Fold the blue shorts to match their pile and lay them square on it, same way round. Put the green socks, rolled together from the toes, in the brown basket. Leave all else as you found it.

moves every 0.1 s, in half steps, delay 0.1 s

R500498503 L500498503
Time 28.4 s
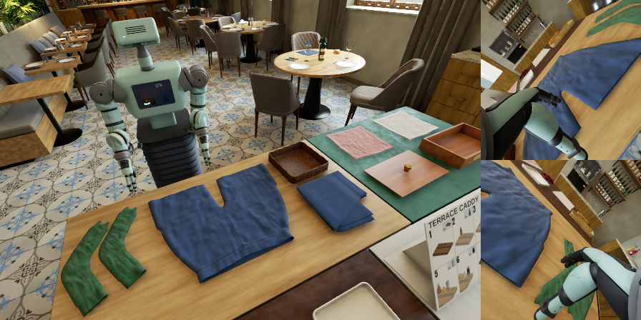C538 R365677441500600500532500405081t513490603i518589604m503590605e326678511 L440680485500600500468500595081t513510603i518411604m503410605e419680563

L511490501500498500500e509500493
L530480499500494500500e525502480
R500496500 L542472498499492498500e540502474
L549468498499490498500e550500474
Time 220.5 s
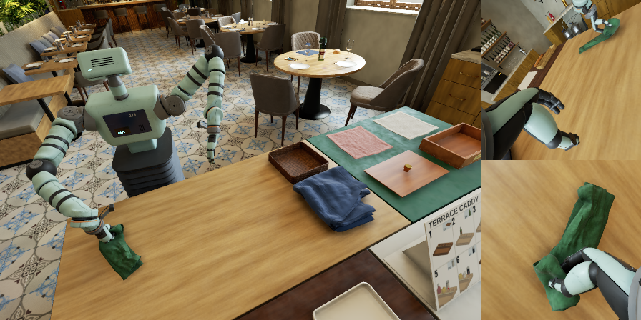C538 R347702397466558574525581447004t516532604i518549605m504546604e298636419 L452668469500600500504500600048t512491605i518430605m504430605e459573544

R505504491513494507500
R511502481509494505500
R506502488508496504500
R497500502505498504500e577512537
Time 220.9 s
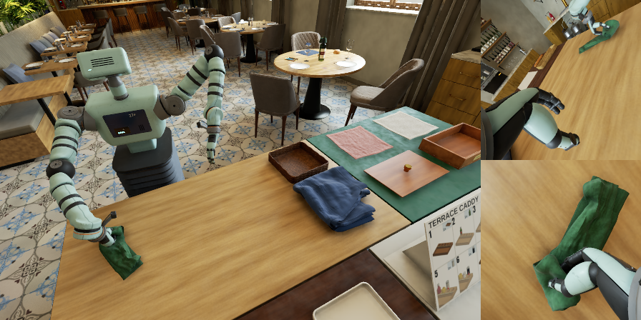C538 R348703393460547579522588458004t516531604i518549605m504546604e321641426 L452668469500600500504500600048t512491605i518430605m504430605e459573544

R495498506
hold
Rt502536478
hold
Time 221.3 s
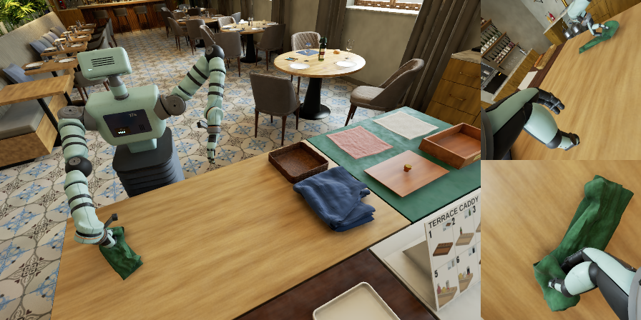C538 R348704394459545579521589460004t516531604i518549605m504546604e325642428 L452668469500600500504500600048t512491605i518430605m504430605e459573545

hold
R502496499496500498500
R504498492492498496500
R503498488489498496500e489496493
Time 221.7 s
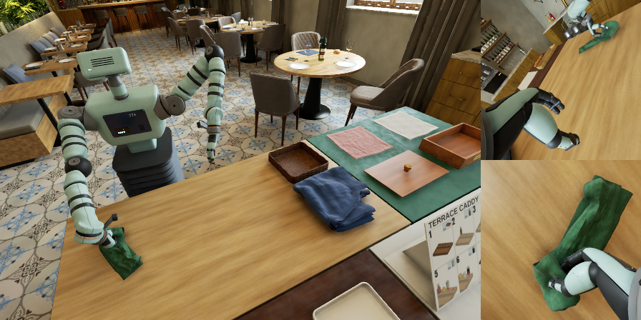C538 R349704393459547579522588459004t516531604i518549605m504546604e325641428 L452668469500600500504500600048t512491605i518430605m504430605e459573545

R503498490488500494500e464494480
R502500493489500493500e462494481
R502498493489500493500t502536479
R503498490483502491500t501530484i498481491m500493497
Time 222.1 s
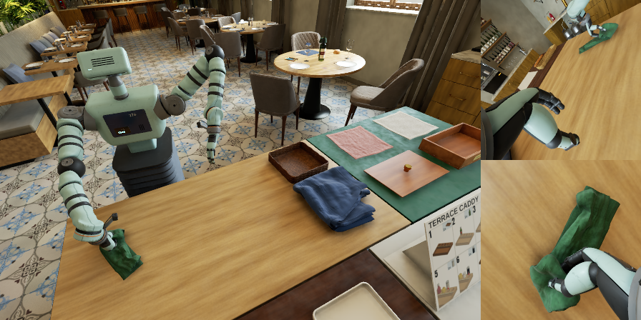C538 R350705390461555573526583451004t517532604i518549605m504546604e318640425 L452668469500600500504500600048t512491605i518430605m504430605e459573545

R503496490473502485500t498515494i499490496m499498499
R501494494472500484500t496495500i499504500m499507501
R501492494476500486500t496498500i498500500m499502501
R502492496476500486500t496492500i499505500m500507500
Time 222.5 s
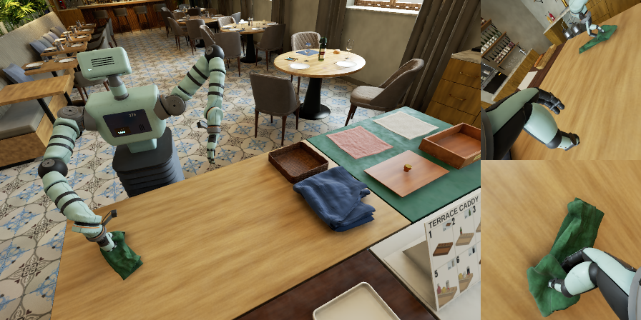C538 R352705387467571562533570437009t515530604i518551605m503551605e302635420 L452668469500600500504500600048t512491605i518430605m504430605e459573545

R502494496473500485500t497495500i500502500m500502500
R502494496475500487500t498490500i500508500m500506500
R502494496479500489500t500498500i500502500m500501500
R501496494481500489500t501495500i500506500m500506500
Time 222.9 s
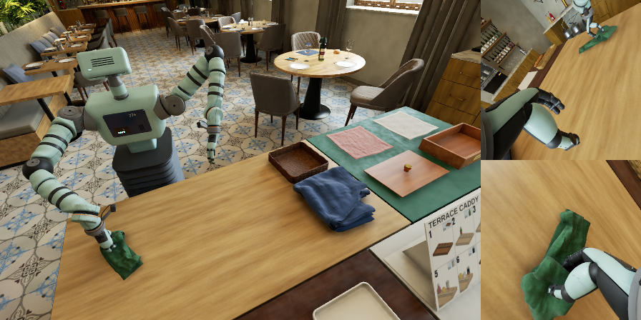C538 R353705385474583548539555426019t512523604i518555605m503555605e294634419 L452668469500600500504500600048t512491605i518430605m504430605e459573545

R499496493485500491500t501500500i500501500m500502500
R502496493487500493500t501494500i500506500m500507500
R502496493488500494500t500499500i500501500m500501500
R504496495489500493500t500494500i500506500m500506500
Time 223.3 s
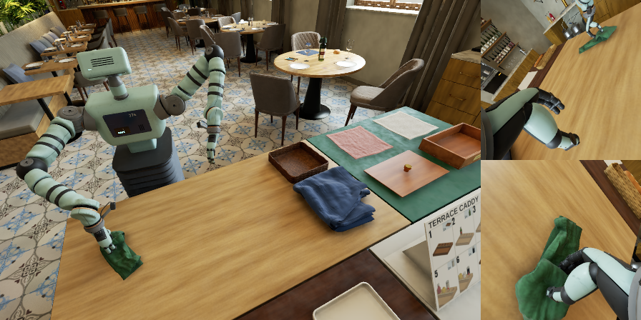C538 R354704383480590538542543420028t513519604i518559605m503560605e289633419 L452668469500600500504500600048t512491605i518430605m504430605e459573545

R504496495491500495500t500499500i500501500m500501500
R499488496491500495500t500494500i500506500m500506500
R498480497491500495500t500499500i500501500m500501500
R498474501491502495500t500494500i500506500m500506500
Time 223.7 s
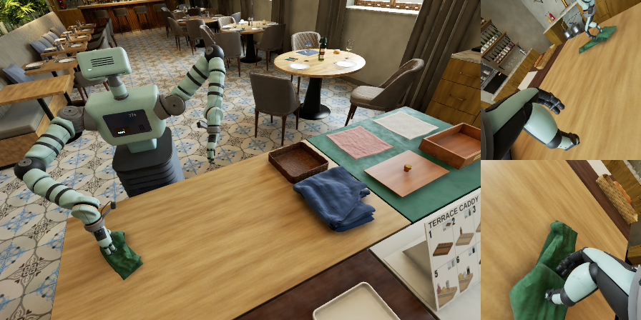C538 R355703381484594530544534417038t512514604i518565605m503565605e286632419 L452668469500600500504500600048t512491605i518430605m504430605e459573545

R497470502488500494500t500499500i500501500m500501500
R495468504485500491500t500495500i500505500m500505500
R496470508483500491500t500499500i500501500m500501500
R496474511483500491500t500496500i500504500m500504500
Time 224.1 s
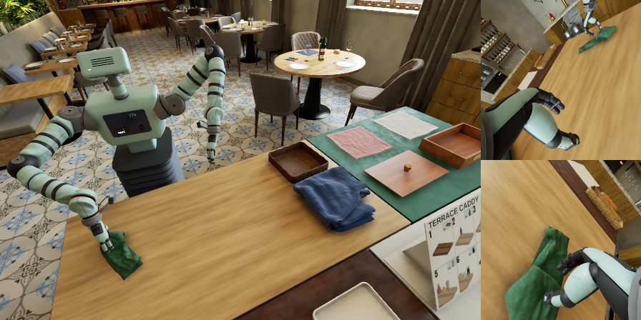C538 R355697381489597520545523414046t512511604i518569605m503569605e280629419 L452668469500600500504500600048t512491605i518430605m504430605e459573545

R493476511483500491500t500498500i500501500m500501500
R491480512483500491500t500497500i500503500m500502500
R491484515487500493500
R493490511492500496500i500501500
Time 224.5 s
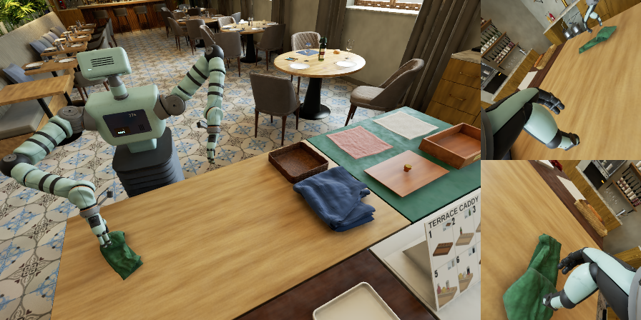C538 R354693383496600507546508412051t512508605i518571605m503571605e274628420 L452668469500600500504500600048t512491605i518430605m504430605e459573545

hold
hold
hold
R500496503
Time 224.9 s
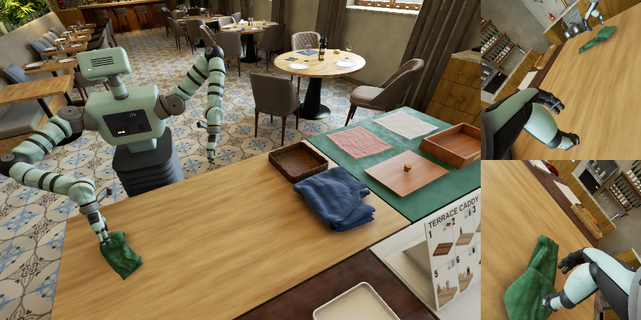C538 R353693384497600504546505411052t512507605i518572605m503571605e273628420 L452668469500600500504500600048t512491605i518430605m504430605e459573545

R496496505499500498500t501498500i500501500m500502500
R493498513494502495500
R489500519488504494500t500497500i500503500m500503500e481504505
R487500523485504494500e479506506
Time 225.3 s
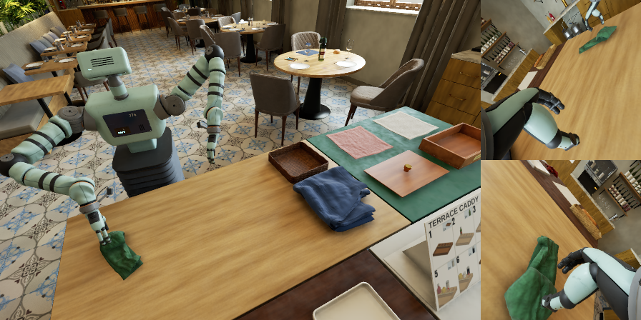C538 R353693385498600502546503411054t513506605i518572605m503573605e272629421 L452668469500600500504500600048t512491605i518430605m504430605e459573545

R487500523484504492500t500496500i500504500m501503500e479516509
R489502521483504491500t500497500e477520510
R489506519483504491500t500496500i500503500m500504500
R492508516481504489500i500502500
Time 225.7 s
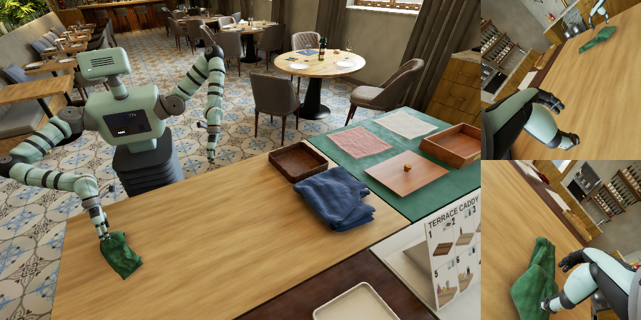C538 R351693389504599490543489410061t513503605i518576606m504576605e267631422 L452668469500600500504500600048t512491605i518430605m504430605e459573544

R494508512481504489500t500496500i500503500m500504500
R496512508480504490500
R496516505481504492500t500497500i500503500m500503500
R496522505481502492500
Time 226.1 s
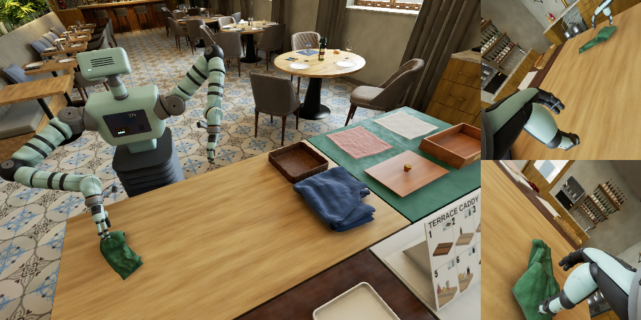C538 R350696391511596476538473412069t513498605i518580606m504580605e264639425 L452668469500600500504500600048t512491605i518430605m504430605e459573544

R498526504482502494500i500502500m500502500
R498528501486502495500t500499500
R498526501492500496500
R499524498e505512504
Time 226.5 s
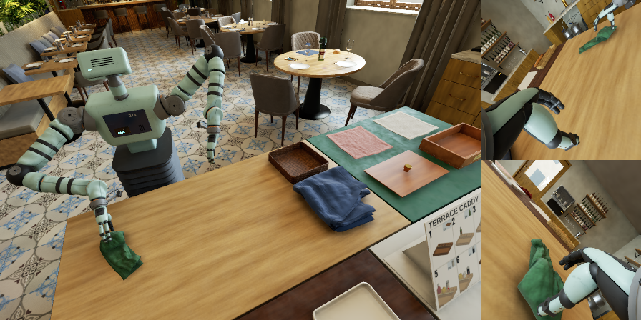C538 R350701391515592464535461415074t512496605i518582606m503582605e263647428 L452668469500600500504500600048t512491605i518430605m504430605e459573544

R500520497t500501500i500499500e508506501
R500510497t500507501i500496501m500498500e506506501
R500502500497500500500t500501500i500499500m500499500e503506500
R499500498t500504500i500497500m500495500
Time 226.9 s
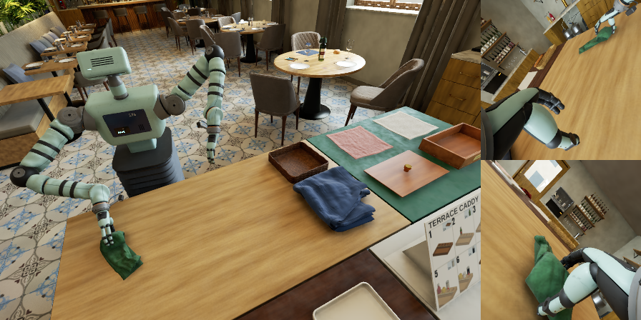C538 R350706390516591463535459416071t513498605i518581606m503582605e264649429 L452668469500600500504500600048t512491605i518430605m504430605e459573545

R499498498499500498500
R499498498498500497500t500503500i500497500m500495500
R500500497496500498500t500503500i500497500m500495500
Rt500503500m500495500
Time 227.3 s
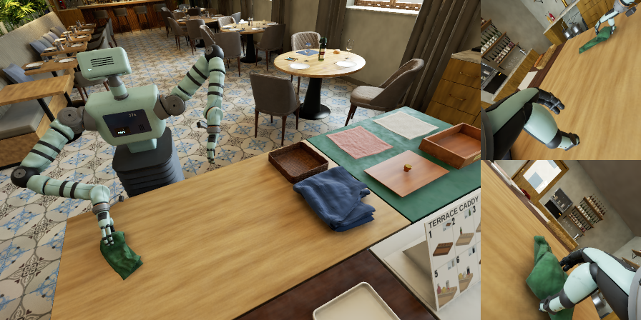C538 R350706390517590461535457417064t513501605i518578606m504577605e264650429 L452668469500600500504500600048t512491605i518430605m504430605e459573544

R500500497497500500500t500503500i500497500m500495500
R500500497t500503500m500495500
R500500497497500500500t500503500i500493500m500495500
R500502497496500498500t500503500i500496500m500496500
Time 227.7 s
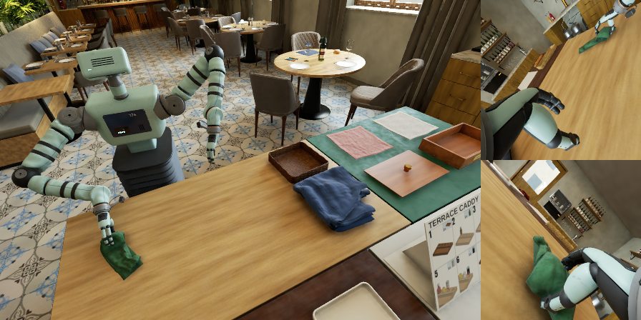C538 R351707389517590459535456417056t513504605i518574606m504571605e265651429 L452668469500600500504500600048t512491605i518430605m504430605e459573544

Rt500507500i500494500m500495500
R499502498t500504500
R500502497496500498500t500507500i500496500m500495500
R500500497t500504500i500495500
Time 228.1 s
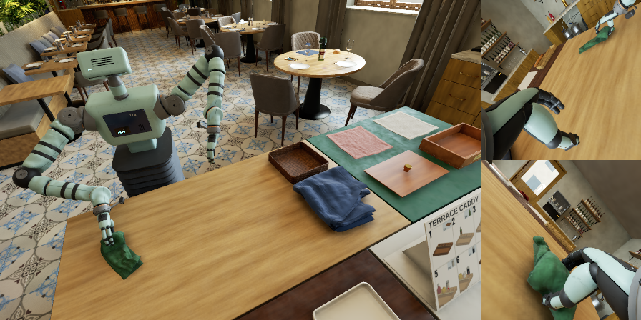C538 R351707388518589458534454418045t512510605i518568606m504565606e265652429 L452668469500600500504500600048t512491605i518430605m504430605e459573544

R500500497t500504500i500494500m500495500
R500500497497500500500t500504500i500494500
R502500499496500498500t500504500i500493500m500494500
R500500500t500505500
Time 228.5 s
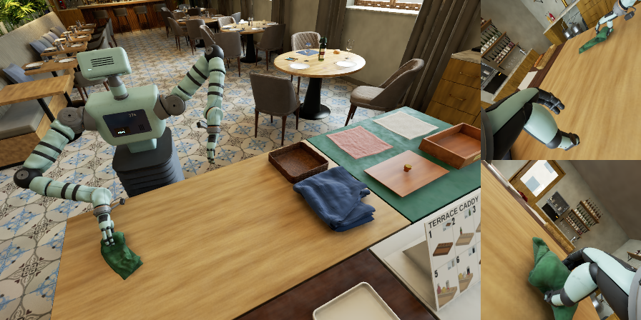C538 R351707387519588456534452419033t512515605i518561606m504560606e266653429 L452668469500600500504500600048t512491605i518430605m504430605e459573544

R499500498497500500500t500505500i500494500m500495500
R499500496496500498500t500505500
Rt500505500
Rt500506500
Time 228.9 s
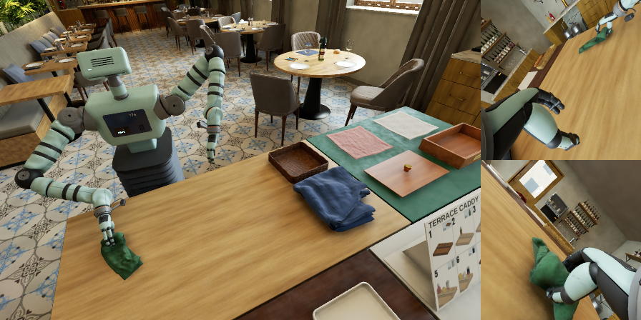C538 R352708387519587454534450420024t512519605i518556606m504555606e266653430 L452668469500600500504500600048t512491605i518430605m504430605e459573544

Rt501510497i500491497m500496498
Rt503523492i499482493m500491496
Rt504533485i499475489m500486495
Rt505532484i499476489m500488495
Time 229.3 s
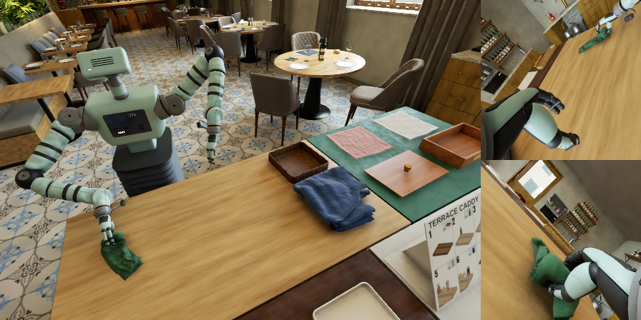C538 R352708386520587454533450420012t512527603i518550605m504552604e266654430 L452668469500600500504500600048t512491605i518430605m504430605e459573544

Rt505530484
Rt505531484i500475488m501488495
Rt505531483i500474487m501487494
Rt506532483
Rt506533482i499473486m501486494
hold
Rm502486494
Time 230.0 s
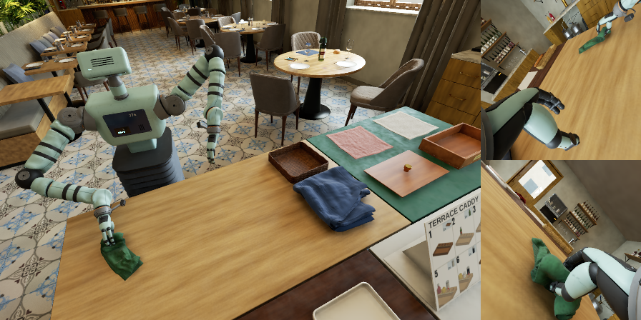C538 R352708386520587454534450420008t512528603i518549606m502549605e266654430 L452668469500600500504500600048t512491605i518430605m504430605e459573544

Rt506534481i498473486
Rm502486493
Rt505535481i498472486
Rm503486493
Ri498472485
Rt506536480
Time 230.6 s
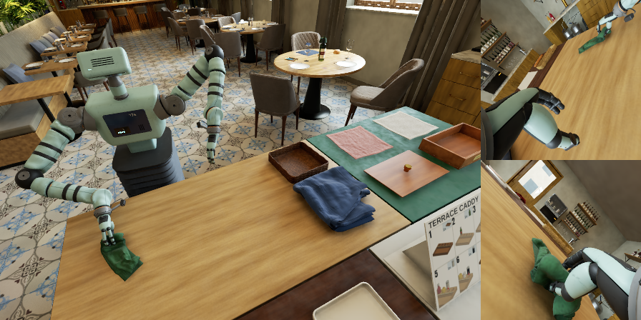C538 R352708386520587454534450420008t512528604i518548606m501547605e266654430 L452668469500600500504500600048t512491605i518430605m504430605e459573544

Ri498472485m502485493
hold
R498496501504500502500
R497492502511498504500t505537480
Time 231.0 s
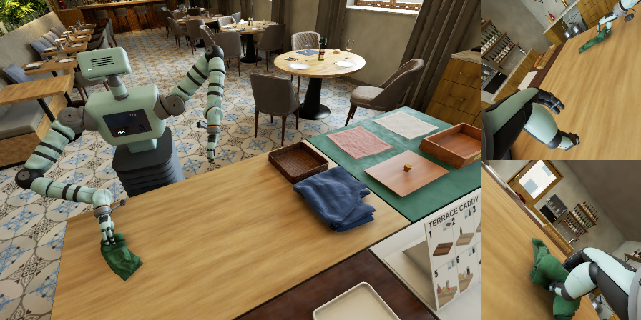C538 R352708386520586454533450420008t512528604i518548606m501547605e266654430 L452668469500600500504500600048t512491605i518430605m504430605e459573544

R497490502516496508500
R497488502517496509500i498472485e502462483
R496486505519496508500t506538479e504458482
R495484504520496510500i498472484
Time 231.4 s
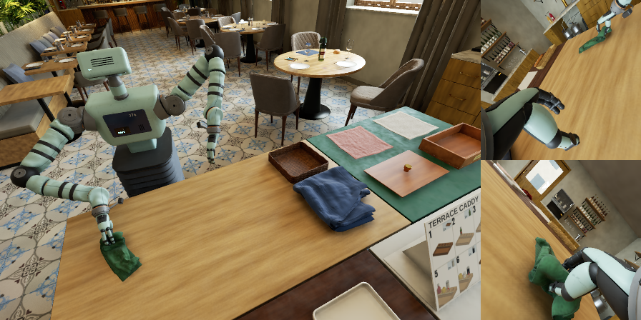C538 R351706387516592463538460416008t512527604i518547606m501546605e266648427 L452668469500600500504500600048t512491605i518430605m504430605e459573544

R495486504521494511500m503486493
R495486504523494510500i498472484
R495486504524494512500t505539479
R495488504523494513500
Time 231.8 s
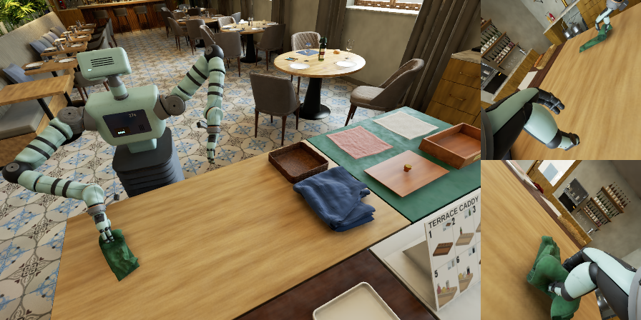C538 R350704388510597479543477413008t513526604i518547606m505546605e266639424 L452668469500600500504500600048t512491605i518430605m504430605e459573544

R495488504523494513500
R494488505524494514500
R494490505525492516500t505540478i497473485
R495490506525492516500
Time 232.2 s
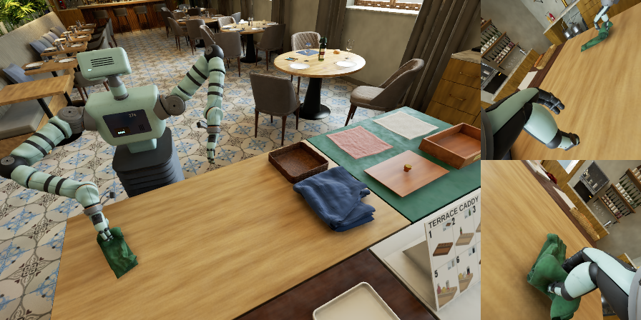C538 R349703389501600497549497413008t513526605i518546606m506545605e269631422 L452668469500600500504500600048t512491605i518430605m504430605e459573544

R493490508525492516500i497473485
R493490508525492516500t505541478m499486493
R493492508525492516500
R492494506525492516500i497473485
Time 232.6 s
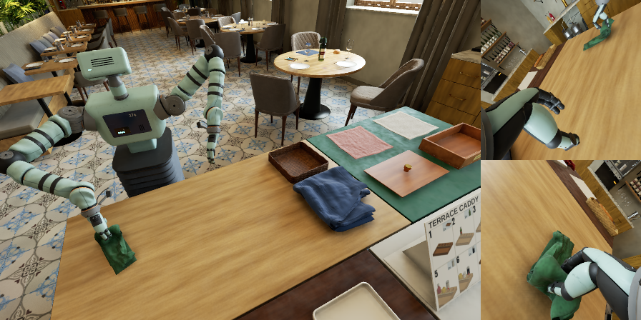C538 R348701391488598515553519417007t513525605i518545606m504545605e273624420 L452668469500600500504500600048t512491605i518430605m504430605e459573544

R494494505525492516500t505542477i497472485e532486493
R495496506525494516500t505543477
R493496508524494517500i497472484m503488493
R493498508524492517500
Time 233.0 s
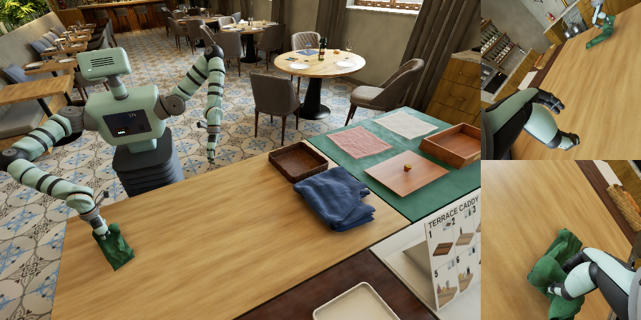C538 R346700393474590534554543427006t513524605i518543606m501543605e281621418 L452668469500600500504500600048t512491605i518430605m504430605e459573544

R495498506522492518500m503487493
R493498508522494518500t505544476
R493500508522494518500
R493502508519494518500m502487493
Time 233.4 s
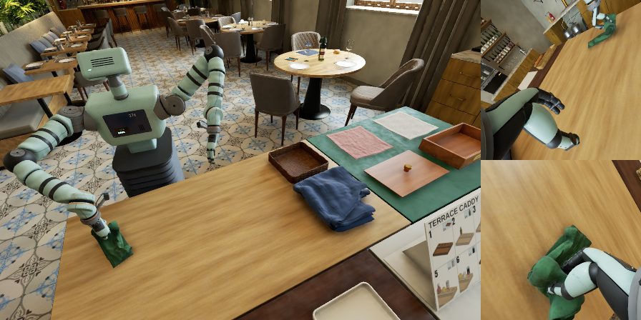C538 R344700395460579547550562439006t513524606i518543606m502543605e289623417 L452668469500600500504500600048t512491605i518430605m504430605e459573544

R493500508519494518500
R494500505519494518500
R496502505518494516500
R496502505517494515500
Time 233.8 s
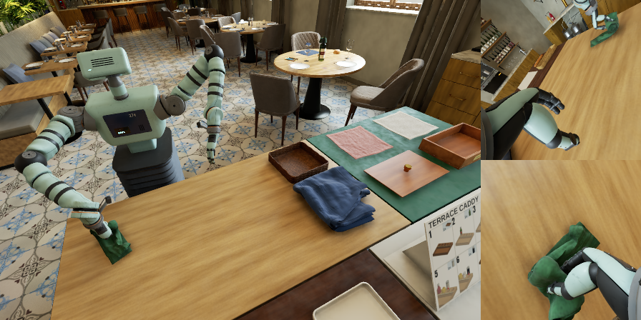C538 R343700396448565556543576452006t513524606i518543606m503543605e298626418 L452668469500600500504500600048t512491605i518430605m504430605e459573544

R497502502517494515500
R499504498517496515500
R505508494514496515500
R513510487511496514500
